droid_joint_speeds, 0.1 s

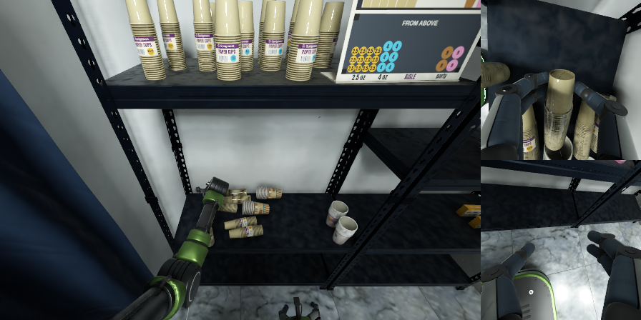R joints -5 -46 127 25 -48 70, 308 -218 595, 59 -32 -74, -10 -94 32, 81, tips 0 -50 145, 12 48 147, -12 48 147. L joints -13 32 67 -27 -61 -165, 724 159 671, 5 28 -96, 100 5 7, 34, tips 0 26 145, 12 -24 146, -12 -26 147. Torso joints 418. Base. Head 0 38. Camera 119 -1 1436, 79 0 -62, 0 -100 0

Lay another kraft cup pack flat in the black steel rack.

[0.00, 0.00, 0.00, 0.00, 0.00, 0.00, 0.36, 0.000, 0.000, 0.000, 0.000, 0.000, 0.000, 0.000, 0.000, 0.000, -0.17, -0.01, -0.04, -0.66, 0.07, -0.06, 0.85, 0.000, 0.000, 0.000, 0.000, 0.000, 0.000, 0.000, 0.000, 0.000, 0.000, 0.000, 0.000, 0.00, 0.00, 0.00]
